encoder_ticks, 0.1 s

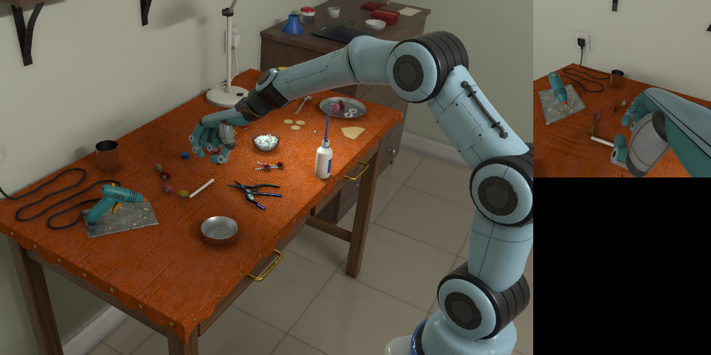R joints -27 2 46 73 53 36 -46, 820 440 79, -25 31 -92, 74 68 3, 9, tips 21 37 128, 21 75 130, 8 52 88, -12 48 79, -25 46 71. Camera -360 583 803, 81 -21 -54, -22 -97 4
1745,2072,2572,2874,2652,2460,1520,9,21,37,128,21,75,130,8,52,88,-12,48,79,-25,46,71

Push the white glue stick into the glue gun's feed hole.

1722,2094,2575,2875,2602,2417,1518,9,21,37,128,21,75,130,7,52,88,-12,48,79,-25,46,71
